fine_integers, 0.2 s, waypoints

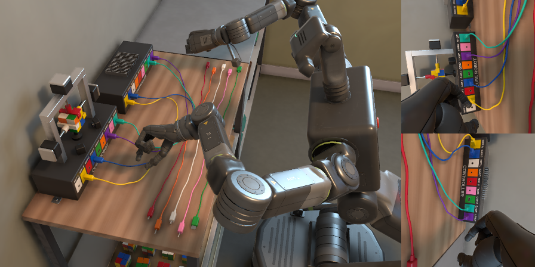R 596 -334 90, 42 -64 -65, 84 54 1, 12, tips 15 28 125, 15 66 125, 6 44 74, -10 40 66, -22 39 59. L 598 234 92, 42 64 -64, -84 54 -2, 12, tips 15 -28 124, 15 -66 126, 6 -43 74, -10 -41 66, -21 -39 59. Base. Camera 275 922 930, 16 -69 -70, -97 -23 0
59601,-33376,9012,11153,20398,-5037,1213,1487,2781,12454,1509,6626,12543,619,4364,7398,-1002,4012,6600,-2159,3892,5946,59834,23441,9169,-11267,20246,4989,1191,1526,-2793,12396,1513,-6637,12553,612,-4330,7360,-996,-4054,6576,-2147,-3911,5929,0,0,0

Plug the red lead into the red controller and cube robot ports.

57023,-34708,7588,13177,19500,-6063,1152,1473,2794,12453,1480,6614,12530,611,4386,7413,-1006,3983,6614,-2129,3868,5950,57203,28825,7558,-13425,19298,6225,1125,1569,-2786,12400,1477,-6643,12547,612,-4330,7460,-1002,-4056,6575,-2135,-3887,5953,3,3,3
